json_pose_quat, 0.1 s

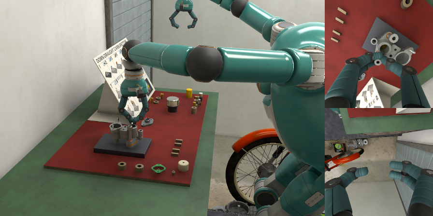R 540 -526 297, 1 0 -100, 100 1 1, 42, tips 0 -30 129, 12 29 130, -12 29 130. L 596 218 115, 0 0 -100, 88 47 0, 1, tips 0 11 143, 12 0 140, -12 -13 146. Base. Camera 303 1259 610, 17 -91 -39, -98 -19 2
{"right": {"position": [0.540, -0.526, 0.297], "rotation": [0.003, 0.704, 0.710, 0.001], "gripper": 0.042, "thumb": [0.000, -0.030, 0.129], "index": [0.012, 0.029, 0.130], "middle": [-0.012, 0.029, 0.130]}, "left": {"position": [0.596, 0.218, 0.115], "rotation": [0.001, 0.515, 0.857, 0.000], "gripper": 0.001, "thumb": [0.000, 0.011, 0.143], "index": [0.012, 0.000, 0.140], "middle": [-0.012, -0.013, 0.146]}, "base": [0.000, 0.000, 0.000]}

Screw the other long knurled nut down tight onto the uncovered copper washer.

{"right": {"rotation": [0.003, 0.704, 0.710, 0.002]}, "left": {"position": [0.597, 0.218, 0.115], "rotation": [0.001, 0.712, 0.702, 0.000], "gripper": 0.000, "thumb": [0.000, 0.002, 0.140], "index": [0.012, -0.004, 0.142], "middle": [-0.012, -0.002, 0.142]}}
